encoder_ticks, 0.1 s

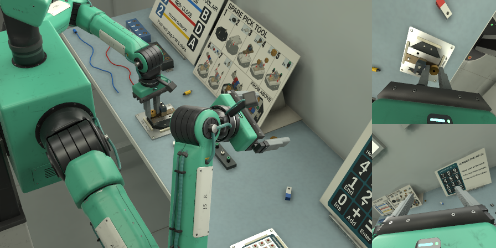R joints 11 65 45 138 80 -87 -135, 434 -425 1359, 90 18 -40, 4 -94 -34, 110. L joints 66 53 -87 126 -111 86 -5, 432 209 936, 0 1 -100, -98 -21 0, 23. Torso joints 725. Base. Camera -122 -1189 2125, 33 69 -64, 89 -45 -2
2176,2788,2556,3614,2962,1055,511,110,2801,2647,1059,3477,782,3025,1995,23,725,0,0,2048

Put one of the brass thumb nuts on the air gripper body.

2177,2789,2555,3613,2962,1055,511,110,2823,2646,1030,3477,784,3012,1669,0,725,0,0,2048
